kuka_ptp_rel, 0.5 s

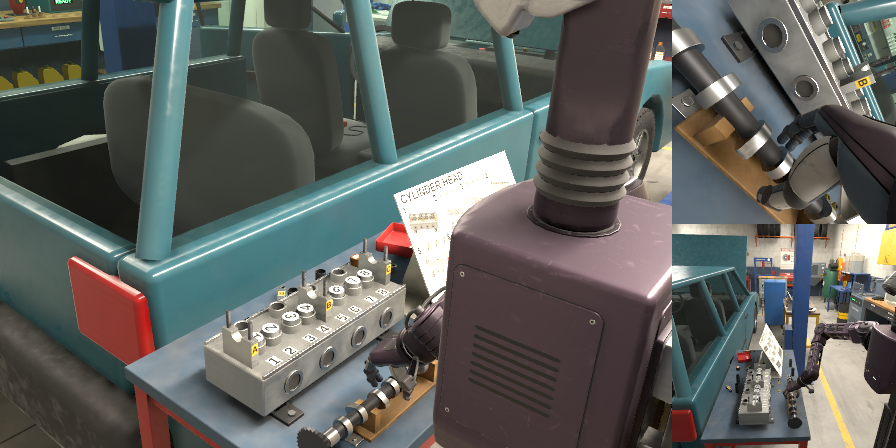R joints 62 63 -117 115 2 -61 91, 393 -286 850, 0 -26 -97, 100 0 0, 48, tips 13 9 105, 20 70 105, 6 70 105, -8 34 55, -18 32 50. Torso joints 777. Base. Camera -105 471 1559, 58 -70 -41, -76 -64 2

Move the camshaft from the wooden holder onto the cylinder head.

PTP_REL {A1 -0.49, A2 -0.35, A3 0.09, A4 -0.41, A5 -0.58, A6 -0.28, A7 0.29}
GRIP(46.6)
SET_thumb({thumb_x 0.0, thumb_y 2.5, thumb_z 0.0})
SET_index({index_x 0.0, index_y -3.0, index_z -0.2})
SET_middle({middle_x 0.0, middle_y -2.5, middle_z 0.0})
